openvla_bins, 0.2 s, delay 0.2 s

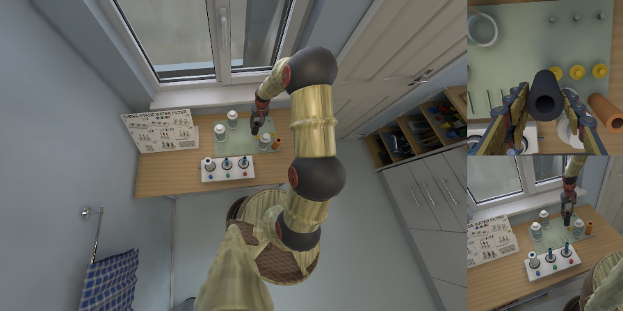R 148 -199 1010, 1 35 94, 100 -8 2, 46. Camera 1062, 0 -36 -93

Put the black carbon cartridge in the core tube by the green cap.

105 148 106 128 128 128 71
